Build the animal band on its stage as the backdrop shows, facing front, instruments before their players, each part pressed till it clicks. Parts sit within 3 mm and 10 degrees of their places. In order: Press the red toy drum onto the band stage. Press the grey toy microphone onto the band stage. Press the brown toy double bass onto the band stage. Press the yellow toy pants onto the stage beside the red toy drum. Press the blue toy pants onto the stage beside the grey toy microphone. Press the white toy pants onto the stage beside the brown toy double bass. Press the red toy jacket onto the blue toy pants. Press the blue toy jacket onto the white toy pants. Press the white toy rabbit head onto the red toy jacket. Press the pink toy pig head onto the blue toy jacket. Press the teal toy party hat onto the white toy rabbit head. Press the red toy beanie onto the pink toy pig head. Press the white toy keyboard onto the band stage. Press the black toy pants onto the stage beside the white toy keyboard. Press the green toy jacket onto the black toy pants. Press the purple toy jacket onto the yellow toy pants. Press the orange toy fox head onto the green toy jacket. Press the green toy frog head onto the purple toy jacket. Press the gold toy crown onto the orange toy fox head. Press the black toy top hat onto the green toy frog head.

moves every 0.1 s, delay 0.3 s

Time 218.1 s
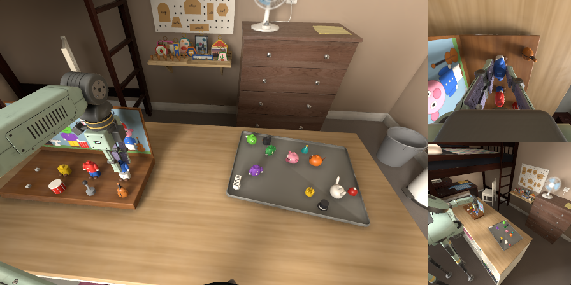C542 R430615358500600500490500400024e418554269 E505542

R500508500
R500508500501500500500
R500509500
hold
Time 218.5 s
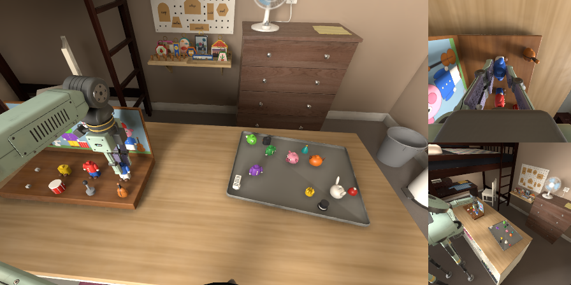C542 R430618358500600500490500400024e418555269 E505542

hold
R500503500
R500499500
R501498500
hold
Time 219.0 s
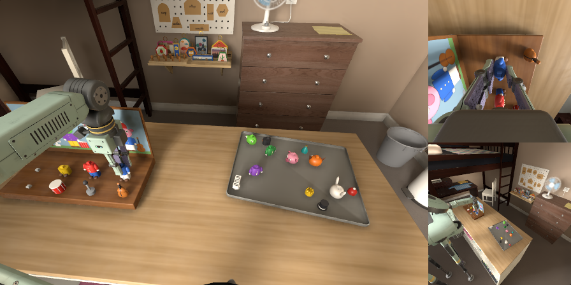C542 R430619359500600501490501400024e417556269 E505542

hold
R500500500
hold
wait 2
R500500500500500500510
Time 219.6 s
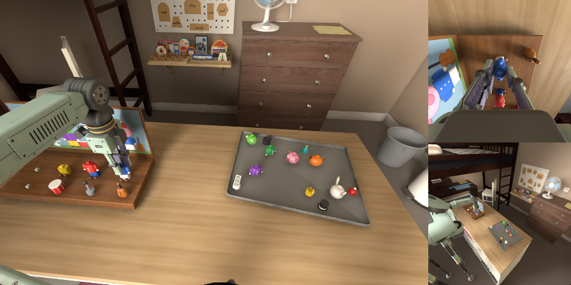C542 R430618358500600501490501400024e418555268 E505542

R500500500500500500505
hold
hold
R500496500500500500510
R500486500
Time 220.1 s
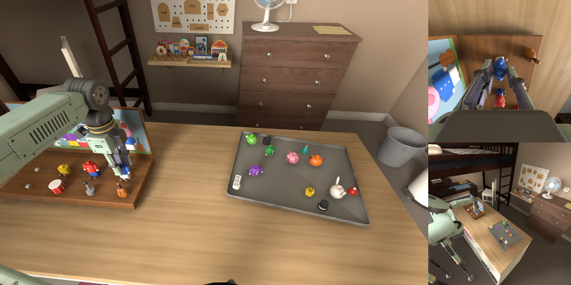C542 R430618358500600501490501400030e418555268 E505542

R501478500
R503478500
R510482499499500500509
R523489498
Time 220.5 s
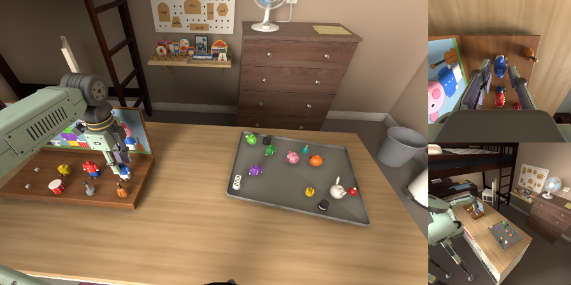C542 R430614358500600501490501401039e418554268 E505542

R538495498500500500500
R552500497
R562505496e502506515
R565507495e501513520
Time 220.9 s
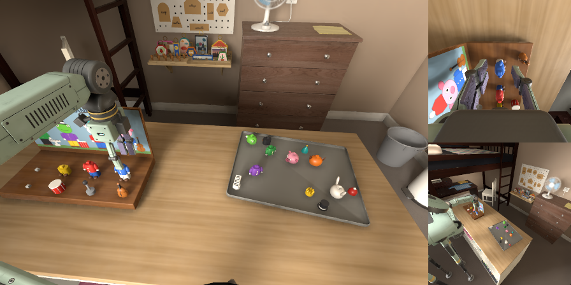C542 R437608358500600500490500400049e420550269 E505542

R566509495e505507524
R568509495500502499500
R568509496500505499500
R568508495499512500500
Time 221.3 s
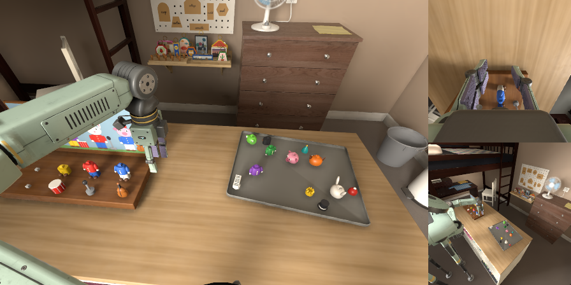C542 R463610356499600500490500400049e421550274 E505542

R566507495499519500500
R567506495500523499500
R568505496500525499500e528506544
R567504496500526499500e533507545
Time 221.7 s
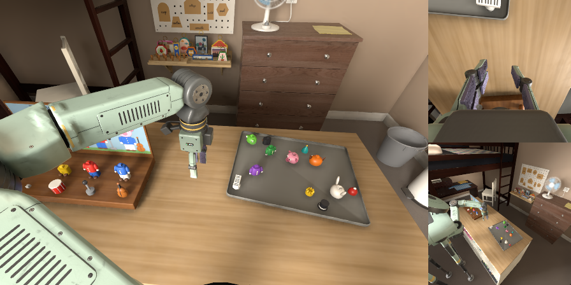C542 R492613354499600500478500402049e427549288 E505542

R567503496500526499500e537505543
R567502495500526499500e543503541
R567501495500525499500e548504539
R567501495500525499500e551505536
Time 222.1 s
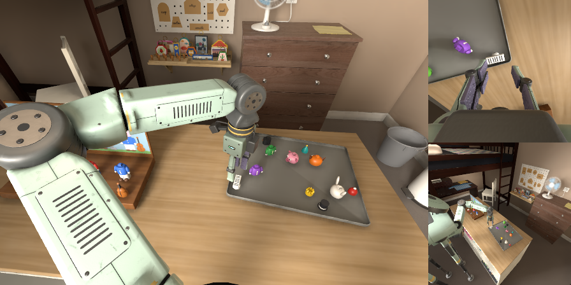C542 R521616352499600500444499417049e440550307 E505542

R566500496501525499500e554506532
R567500496501526499500
R567501496500526499500
R568502495500526499500
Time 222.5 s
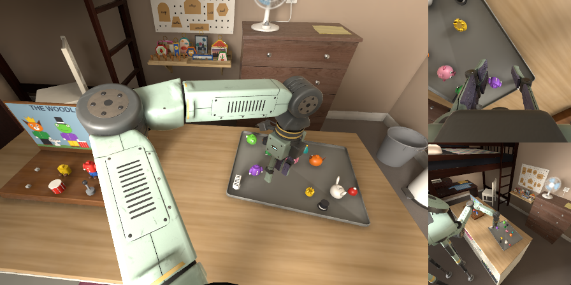C542 R550616349500600499417499444049e460551324 E505542

R564503496501525500500
R558504496501525499500
R546505498500522499500
R531504499500517499500
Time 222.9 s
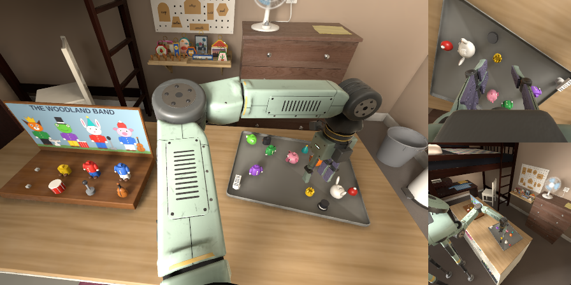C542 R579617347500600499402499480049e486554334 E505542

R518503500501511499500
hold
R501501501
hold
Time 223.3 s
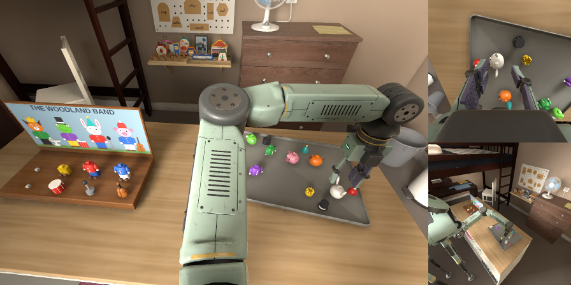C542 R596618346499600499400499509049e506557337 E505542

hold
R500508501
R500518501
R500524500
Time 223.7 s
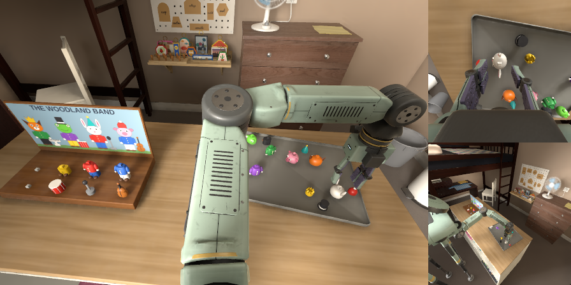C542 R597619346500600500401500511049e507558337 E505542

R500525500
R500522500
R500517500500500500478
R500510500
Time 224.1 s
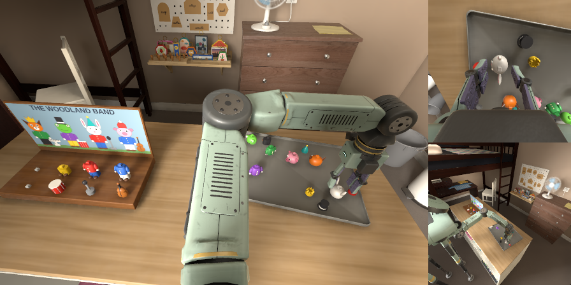C542 R597625346500600500401500511049e507561338 E505542

R500505500
hold
hold
hold
